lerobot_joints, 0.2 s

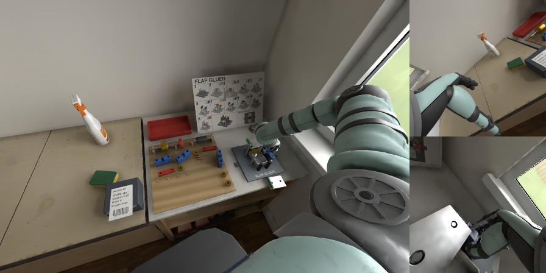R joints 66 80 -112 93 77 -74 166, 357 -554 763, -3 0 -100, -11 -99 0, 29, tips 13 18 104, 18 60 105, 4 60 105. L joints 36 136 -51 141 81 -25 59, 338 395 1030, -1 0 -100, -100 0 1, 81, tips 13 10 103, 18 -89 104, 3 -90 105. Torso joints 262. Base. Head -27 44. Camera 119 -38 1385, 56 -33 -76, -46 -89 5
{"right_j1.pos": 66.2, "right_j2.pos": 80.4, "right_j3.pos": -111.5, "right_j4.pos": 93.4, "right_j5.pos": 76.8, "right_j6.pos": -73.6, "right_j7.pos": 166.5, "right_grip.pos": 36, "right_thumb_x.pos": 12.9, "right_thumb_y.pos": 18.3, "right_thumb_z.pos": 103.9, "right_index_x.pos": 18.2, "right_index_y.pos": 60.0, "right_index_z.pos": 104.8, "right_middle_x.pos": 3.7, "right_middle_y.pos": 60.3, "right_middle_z.pos": 105.0, "left_j1.pos": 36.1, "left_j2.pos": 136.2, "left_j3.pos": -51.5, "left_j4.pos": 140.5, "left_j5.pos": 81.3, "left_j6.pos": -25.0, "left_j7.pos": 59.0, "left_grip.pos": 100, "left_thumb_x.pos": 12.8, "left_thumb_y.pos": 10.4, "left_thumb_z.pos": 103.3, "left_index_x.pos": 17.8, "left_index_y.pos": -89.1, "left_index_z.pos": 104.2, "left_middle_x.pos": 3.5, "left_middle_y.pos": -89.6, "left_middle_z.pos": 105.2, "t1.pos": 261.8, "forward.pos": 0.0, "left.pos": 0.0, "turn_left.pos": 0.0, "pan.pos": -27.4, "tilt.pos": 44.2}

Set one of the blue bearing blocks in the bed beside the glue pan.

{"right_j1.pos": 69.1, "right_j2.pos": 84.7, "right_j3.pos": -110.9, "right_j4.pos": 97.9, "right_j5.pos": 78.9, "right_j6.pos": -77.2, "right_j7.pos": 165.7, "right_grip.pos": 36, "right_thumb_x.pos": 12.9, "right_thumb_y.pos": 18.1, "right_thumb_z.pos": 103.8, "right_index_x.pos": 18.1, "right_index_y.pos": 59.8, "right_index_z.pos": 104.8, "right_middle_x.pos": 3.3, "right_middle_y.pos": 60.1, "right_middle_z.pos": 105.0, "left_j1.pos": 36.1, "left_j2.pos": 136.3, "left_j3.pos": -51.6, "left_j4.pos": 140.6, "left_j5.pos": 81.3, "left_j6.pos": -24.8, "left_j7.pos": 58.9, "left_grip.pos": 100, "left_thumb_x.pos": 12.8, "left_thumb_y.pos": 10.4, "left_thumb_z.pos": 103.3, "left_index_x.pos": 17.8, "left_index_y.pos": -89.1, "left_index_z.pos": 104.2, "left_middle_x.pos": 3.5, "left_middle_y.pos": -89.6, "left_middle_z.pos": 105.2, "t1.pos": 261.9, "forward.pos": 0.1, "left.pos": 0.0, "turn_left.pos": 0.0, "pan.pos": -27.4, "tilt.pos": 44.2}
